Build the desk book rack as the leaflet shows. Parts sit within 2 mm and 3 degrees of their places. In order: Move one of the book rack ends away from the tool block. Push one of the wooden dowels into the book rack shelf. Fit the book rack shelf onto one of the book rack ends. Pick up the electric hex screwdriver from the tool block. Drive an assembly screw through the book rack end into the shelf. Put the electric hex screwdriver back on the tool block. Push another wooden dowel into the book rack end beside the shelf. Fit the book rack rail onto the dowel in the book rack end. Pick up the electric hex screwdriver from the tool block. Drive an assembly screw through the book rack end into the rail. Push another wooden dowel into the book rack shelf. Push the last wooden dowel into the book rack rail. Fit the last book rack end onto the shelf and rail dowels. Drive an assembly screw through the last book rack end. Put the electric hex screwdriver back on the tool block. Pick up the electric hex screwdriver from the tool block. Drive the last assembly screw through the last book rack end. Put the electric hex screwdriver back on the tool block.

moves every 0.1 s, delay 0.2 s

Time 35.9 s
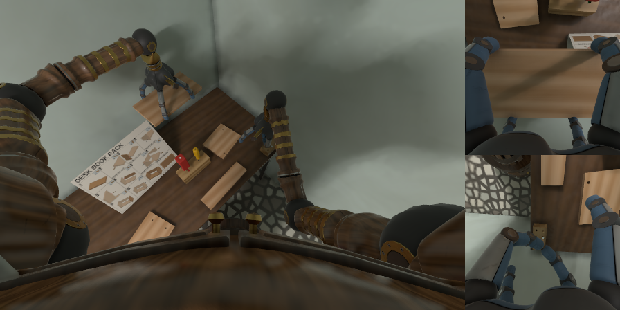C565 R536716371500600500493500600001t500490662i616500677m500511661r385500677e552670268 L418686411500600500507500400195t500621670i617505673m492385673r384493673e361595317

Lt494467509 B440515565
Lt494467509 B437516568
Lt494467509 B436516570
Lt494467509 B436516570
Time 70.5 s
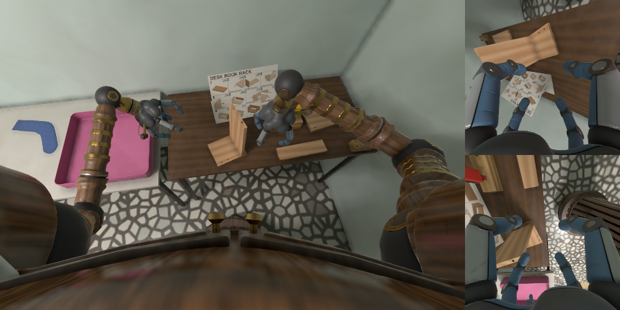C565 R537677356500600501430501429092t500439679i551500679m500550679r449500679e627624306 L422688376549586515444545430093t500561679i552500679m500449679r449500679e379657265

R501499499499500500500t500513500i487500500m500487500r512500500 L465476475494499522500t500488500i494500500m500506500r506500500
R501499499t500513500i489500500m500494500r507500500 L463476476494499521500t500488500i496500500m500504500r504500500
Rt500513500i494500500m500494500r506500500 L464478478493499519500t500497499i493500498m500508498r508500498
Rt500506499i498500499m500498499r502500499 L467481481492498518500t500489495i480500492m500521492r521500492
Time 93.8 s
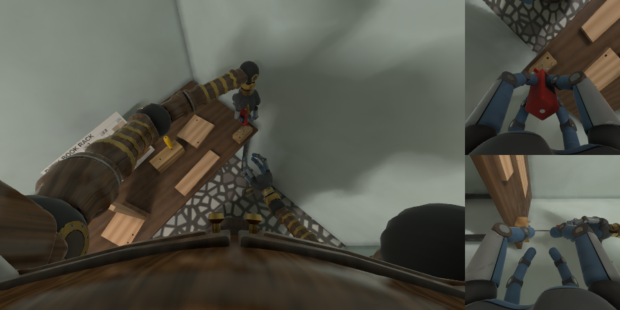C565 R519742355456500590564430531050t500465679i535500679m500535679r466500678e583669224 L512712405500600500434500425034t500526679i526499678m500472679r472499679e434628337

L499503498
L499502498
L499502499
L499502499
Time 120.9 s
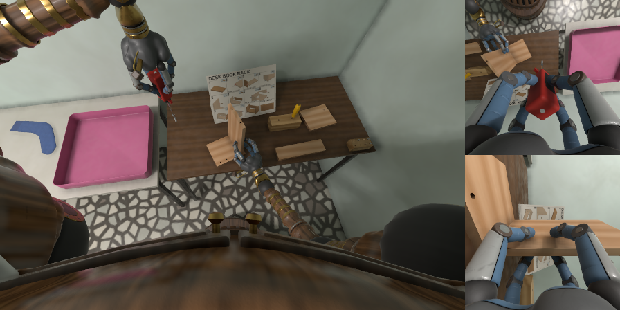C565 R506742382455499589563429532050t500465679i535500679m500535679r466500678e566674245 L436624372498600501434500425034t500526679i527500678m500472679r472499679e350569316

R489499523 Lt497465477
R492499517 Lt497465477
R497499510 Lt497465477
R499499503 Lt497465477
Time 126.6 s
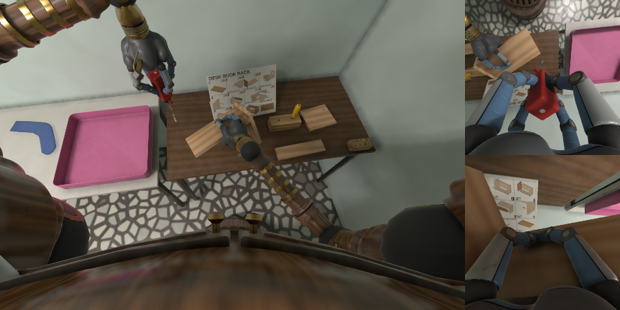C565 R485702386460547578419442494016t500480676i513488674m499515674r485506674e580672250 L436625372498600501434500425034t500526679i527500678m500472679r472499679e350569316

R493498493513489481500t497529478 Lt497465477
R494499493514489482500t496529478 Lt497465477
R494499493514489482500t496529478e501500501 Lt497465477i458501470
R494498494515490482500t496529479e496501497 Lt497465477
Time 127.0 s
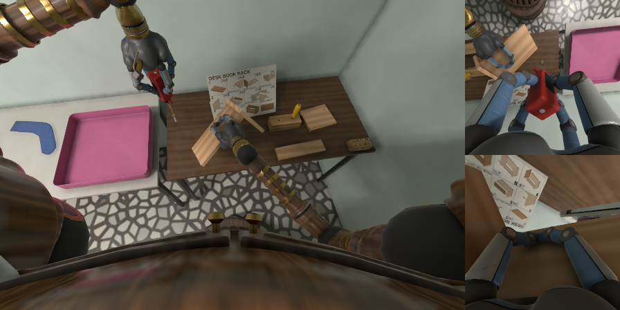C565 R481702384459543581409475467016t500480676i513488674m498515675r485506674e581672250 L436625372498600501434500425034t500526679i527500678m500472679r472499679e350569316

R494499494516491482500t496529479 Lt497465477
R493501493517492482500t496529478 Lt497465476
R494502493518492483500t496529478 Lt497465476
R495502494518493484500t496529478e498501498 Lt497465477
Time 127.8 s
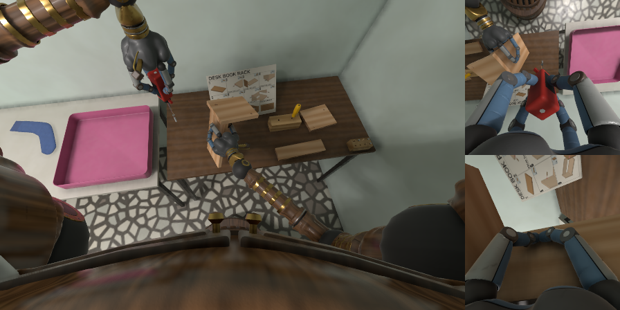C565 R475704381456521588421537452016t500481675i513489674m498516675r485507674e579672246 L436625372498600501434500425034t500526679i527500678m500472679r472499679e350569316

R496504495512498490500t496529478e496501505 Lt497465477
R499508497509499493500t496529478m510464471e495501506 Lt497465477
R500513497505499496500t496529478e493501503 Lt497465477
R501510498t496529479 Lt497465476
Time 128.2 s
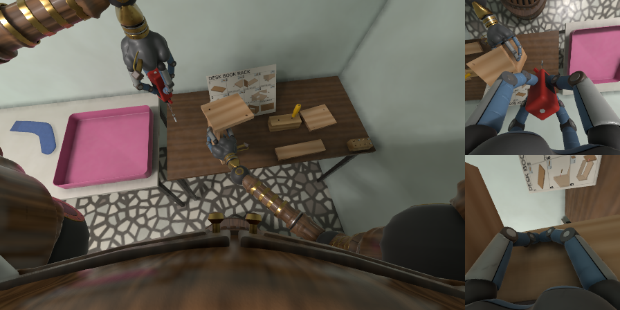C565 R473707380455511589428555457016t500481675i513490674m498516675r485507674e577673247 L436624372498600501434500425034t500526679i527500678m500472679r472499679e350569316

Rt496529478m511464471 Lt497465476
R501498499500500498500t496529479 Lt497465477
R502498499t495529479 Lt497465477
Rt495529479 Lt497465477
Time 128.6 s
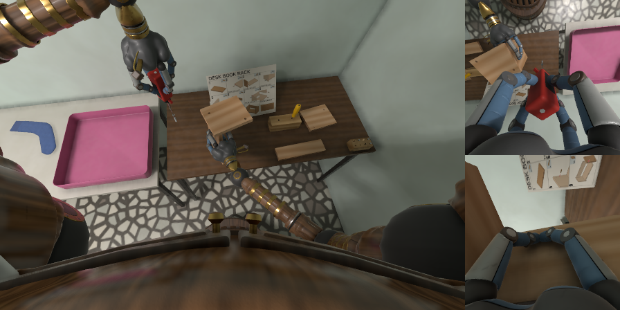C565 R473710379455510589429556458016t500481675i513490674m498516675r485507674e576673247 L436625372498600501434500425034t500526679i527500678m500472679r472499679e350569316

Rt495529479 Lt497465476
Rt495529478 Lt497465476
Rt495529478 Lt497465477
Rt495529478 Lt497465477
Rt495529478 Lt497465476
Rt495529478m512464470 Lt497465476
Rt495529478 Lt497465476
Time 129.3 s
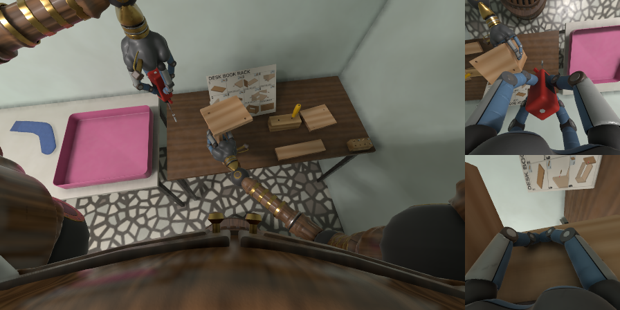C565 R473710380455510589429557458016t500481675i513490674m498516675r485507674e576673247 L436625372498600501434500425034t500526679i527500678m500472679r472499679e350569316

Rt495529478 Lt497465477
R502500499t495529478 Lt497465477
Rt495529478 Lt497465477
Rt495529478 Lt497465476i458500470
R501498499t495529478m512463470 Lt497465476
Rt495529478r535473470 Lt497465477
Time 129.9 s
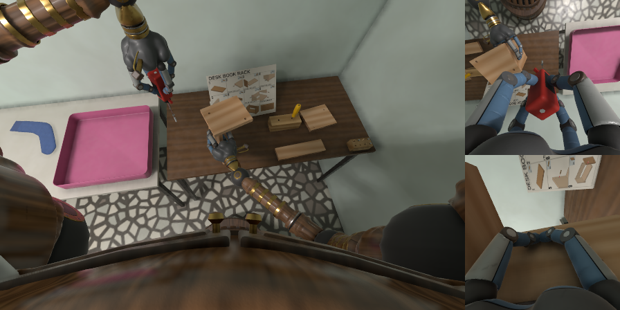C565 R473711380455510589429557458016t500481675i513490674m498516675r485507674e576673247 L436625372498600501434500425034t500526679i527500678m500472679r472499679e350569316

R502500499501500500500t495529478 L503496498t497465477
R502505500502500501500t495529478 L507492500t497465477
R502511501503501502500t495529478e496500503 L514487503t497465477e508478511
R501514502503501502500t495529478e490501509 L523482507t497465477e515467518
R501514501503500502500t495529478m512463469e488501507 L532479510t497465476e523475525
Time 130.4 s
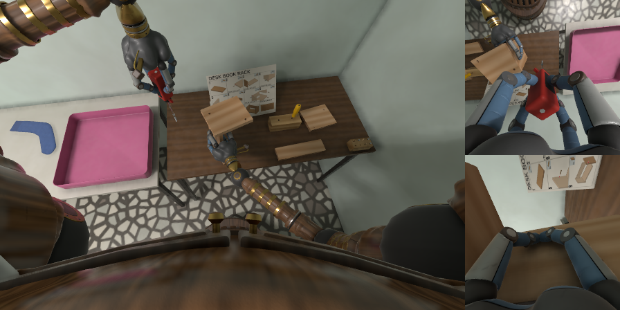C565 R473713380455508589428556459016t500481675i513490674m498516675r485507674e575673249 L438623372498600501434500425034t500526679i527500678m500472679r472499679e352564319

R501511500t495529478e488501502 L540483513t497465476e530488530
R502508499t495529478e490502500 L544492515t497465477e534496531
R501506499t495529479e491501499 L544504515t497465477e535503529
R501504499t495528479e492501499 L540515513t497465477e532509525
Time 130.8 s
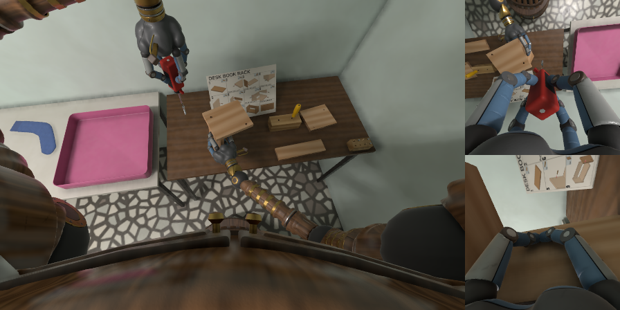C565 R473719381455503589426555461016t500481675i513490674m498516675r485507674e571673250 L452616378498600501434499425034t500526679i527500678m500472679r472499679e364557331

R501502498t495529478m513463469 L531522509501500499500t497465477e526514519
Rt495529478 L522524506t497465477e517514512
Rt495529478 L511523503t497465477
Rt495529478 L504521500t497465477
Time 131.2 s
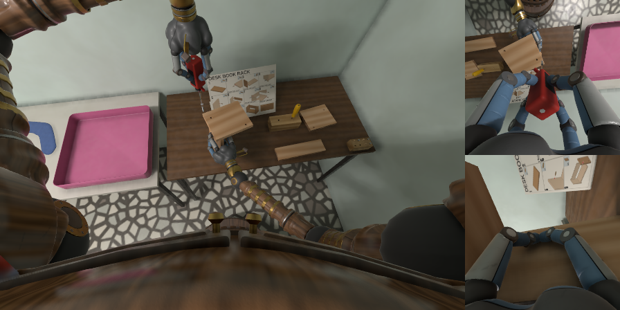C565 R473720381455503589426555461016t500481675i513490674m498516675r484507674e569673250 L467624384498600501434500425034t500526679i527500678m500472679r472499679e375561340

Rt495529478 L501518499t497465477
Rt495529478 L501512499t497465477
Rt495529479 L500505499t497465477
Rt495529478 Lt497465477
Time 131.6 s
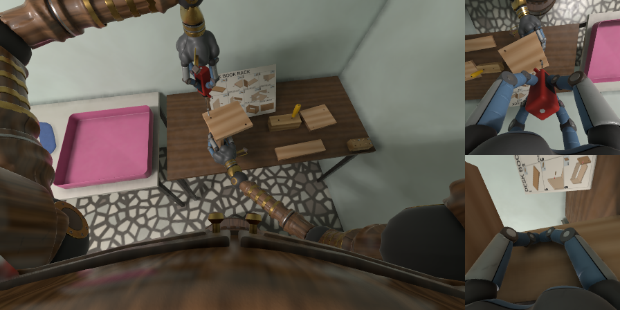C565 R473720381455503589426555461016t500481675i513490674m498516675r484507674e570673250 L470634385499600502434500425034t500526679i527500678m500472679r472499679e376567340

Rt495529478 L501498498t497465477
Rt495529478 Lt497465477
Rt495529478 Lt497465477
Rt495529478 Lt497465477
Rt495529478 Lt497465477
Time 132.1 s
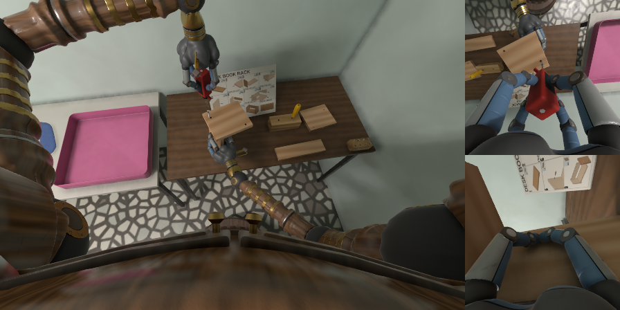C565 R473720381455503589426555461016t500481675i513490674m498516675r484507674e570673250 L469634385499600502434500425034t500526679i527500678m500472679r472499679e376567340

Rt494529478m514463468 Lt497465477
Rt494528478 Lt497465477
Rt494528478 Lt497465477
Rt494529478 Lt497465477
Rt494528479 Lt497465477
Rt494528479 Lt497465477
Rt494528479 L500498499t497465477
Rt494528479 Lt497465477
Rt494528479 Lt497465477
Rt494528479 Lt497465477
Rt494528479 Lt497465477
Rt494528479m514462468 L503500500t497465477
Rt494528479 L506501502499500501500t497465477
Rt494528479 L508503503t497465477
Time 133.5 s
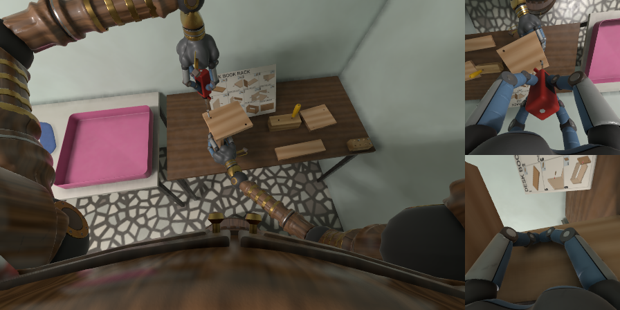C565 R473720381455503589426555461016t500481675i513490674m498516675r484507674e570673250 L469635385499600502434500425034t500526679i527500678m500472679r472499679e376567340

Rt494528479 L508505503499500501500t497465477
Rt494528479m514462467 L506506502t497465477
Rt494528479 L502506500t497465477e504502502
R501502498t494528479 L501506498t497465477e502501501
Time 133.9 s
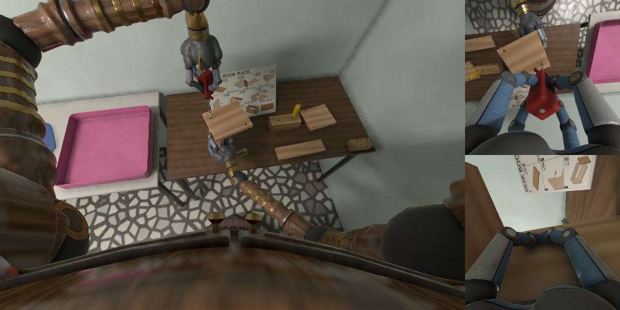C565 R473720381455503589426555461016t500481675i513490674m498516675r484507674e570673250 L472637387497600500434498425034t500526679i527500678m500472679r472499679e380568342

Rt494528479 L500506498t497465477
Rt494528479 L501506498t497465477
Rt494528479 L501505499t497465477
Rt494528479 L501504499t497465477
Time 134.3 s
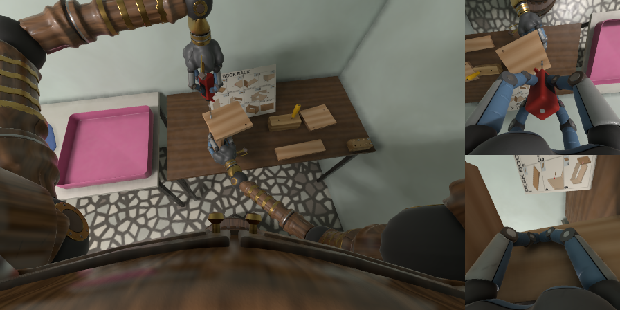C565 R473720381455503589426555461016t500481675i513490674m498516675r484507674e570673250 L472641387497600500434498425034t500526679i527500678m500472679r472499679e380570342

Rt494528479 L501503499t497465477
Rt494528479 L501502499t497465477m497550462
Rt494528479m515462467 Lt497465477i459501471
Rt494528479 Lt497465477r549500463
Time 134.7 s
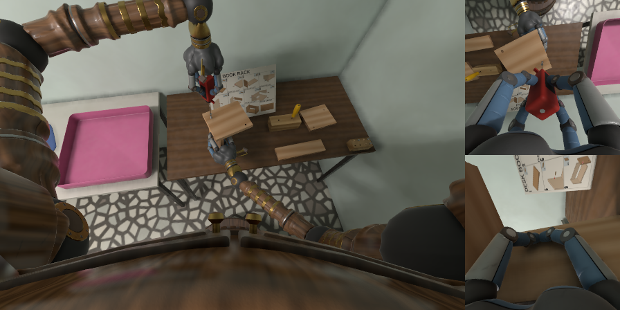C565 R473720381455503589426555461016t500481675i513490674m498516675r484507674e570673250 L472643387498600500434499425034t500526679i527500678m500472679r472499679e380571342

Rt494528479 Lt496465477
Rt494528479 Lt496465477
Rt494528479 Lt496465477m499550463
Rt494528479 Lt496465477
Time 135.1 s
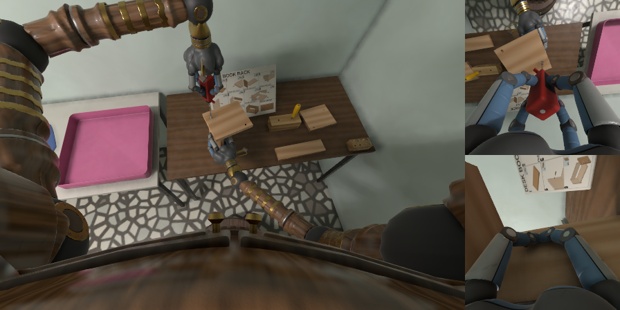C565 R473720382455503589426555461016t500481675i513490674m498516675r484507674e569673250 L472643388498600500434498425034t500526679i526499678m499472679r472500679e380571343

Rt494528479 Lt496465477
Rt494528479m515462466 Lt496465477i459503471m500550462
Rt494528479 Lt496465477
Rt494528479 Lt496465477r549498463
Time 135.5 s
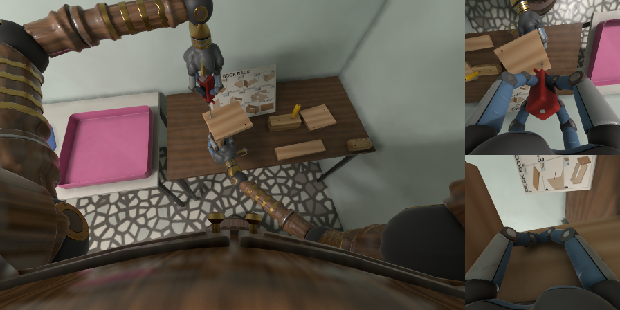C565 R473720381455503589426555461016t500481675i513490674m498516675r484507674e570673250 L472643388497600500434498425034t500526679i526499678m498472679r472500679e380571342

Rt494528479 L501499498t496465477
Rt494528479 Lt496465477
Rt494528479 Lt496465477
Rt494528479 Lt496465477
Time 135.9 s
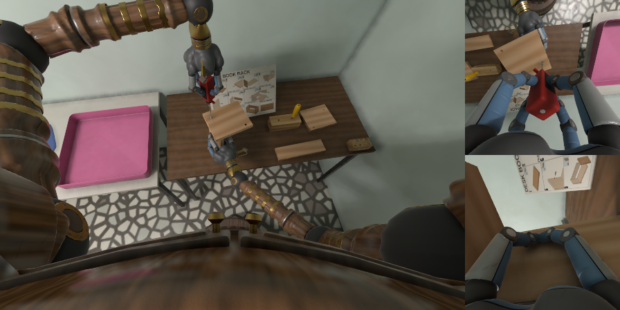C565 R473720381455503589426555461016t500481675i513490674m498516675r484507674e570673250 L472644387497600500434498425034t500526679i526499678m499472679r472500679e380571342

Rt494528479 Lt496465477
Rt494528479 Lt496465477m501550462
Rt494528479 L501498499500502501500t496465477i459504471
Rt494528479 Lt496465477
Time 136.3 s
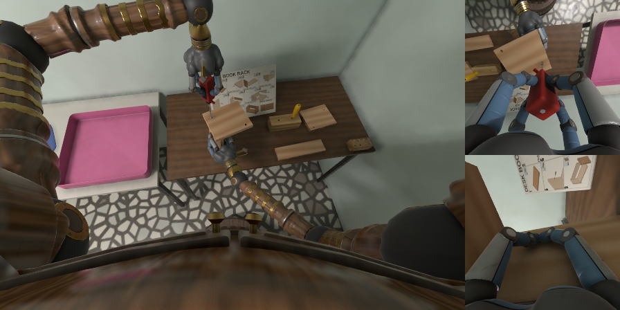C565 R473720381455503589426555461016t500481675i513490674m498516675r484507674e570673250 L472644387497600500434498425034t500526679i526499678m499472679r472500679e380571342

Rt494528479 Lt496465477r550498462
Rt494528479 Lt496465477
Rt494528480 Lt496465477
Rt494528479 Lt496465477
